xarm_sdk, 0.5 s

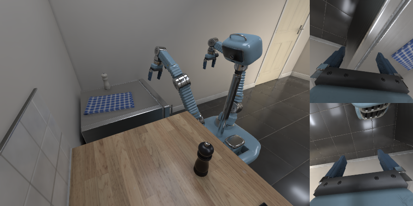R 425 -202 931, 0 0 -100, 0 100 0, 94. L 436 372 929, 6 24 -97, -30 93 21, 94. Camera -575 806 1405, 77 -33 -55, -41 -91 -4
right.set_servo_cartesian([424.6, -202.4, 930.8, 179.9, -0.1, 179.9])
right.set_gripper_position(850)
left.set_servo_cartesian([435.6, 372.2, 928.9, 167.6, 7.6, -163.6])
left.set_gripper_position(850)

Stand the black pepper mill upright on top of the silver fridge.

right.set_servo_cartesian([424.6, -202.3, 930.9, 180.0, -0.1, 179.9])
left.set_servo_cartesian([439.3, 509.8, 928.9, 157.9, 16.7, -151.8])
